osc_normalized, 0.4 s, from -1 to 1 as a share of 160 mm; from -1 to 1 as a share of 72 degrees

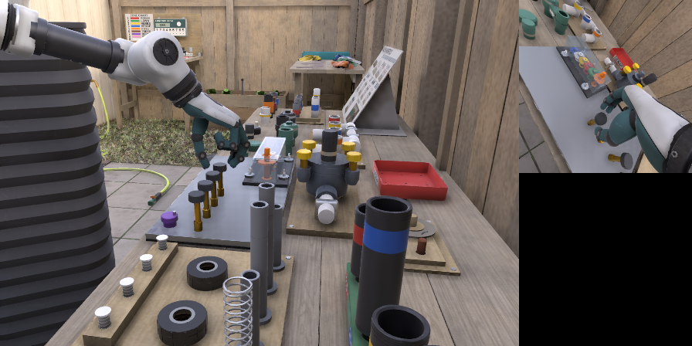R 348 -452 87, 0 0 -100, 100 -6 0, 36, tips 15 21 124, 23 73 125, 7 73 125, -10 40 66, -21 39 60. Base. Camera 127 -1180 326, 36 87 -33, 92 -38 0

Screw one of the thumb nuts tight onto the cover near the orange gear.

[-0.001, -0.001, -0.032, 0.000, 0.000, 0.000, 0.25, 0.000, 0.000, 0.000, 0.000, 0.000, 0.000, 0.000, 0.000, 0.000, 0.000, 0.000, 0.000, 0.000, 0.000, 0.000, 0.000, 0.000, 0.000]
